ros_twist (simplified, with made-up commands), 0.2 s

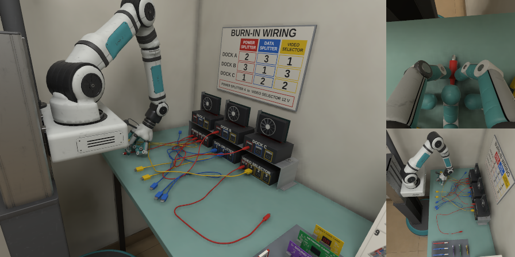R 275 206 806, -58 4 -82, 70 53 -47, 24, tips 0 -12 144, 16 1 141, 16 22 108, 13 -17 93, -26 -8 108. Base. Camera -43 -704 1305, 56 75 -36, 81 -58 6

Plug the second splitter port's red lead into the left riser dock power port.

twist: {linear: {x: 0.000, y: 0.000, z: 0.000}, angular: {x: 0.00, y: 0.00, z: 0.00}}
gripper: {position: 0.009}
thumb: {thumb_x: 0.000, thumb_y: 0.000, thumb_z: 0.000}
index: {index_x: 0.000, index_y: 0.000, index_z: 0.000}
middle: {middle_x: 0.000, middle_y: 0.000, middle_z: 0.000}
ring: {ring_x: 0.000, ring_y: 0.000, ring_z: 0.000}
little: {little_x: 0.000, little_y: 0.000, little_z: 0.000}
cmd_vel: {linear: {x: 0.000, y: 0.000}, angular: {z: 0.00}}
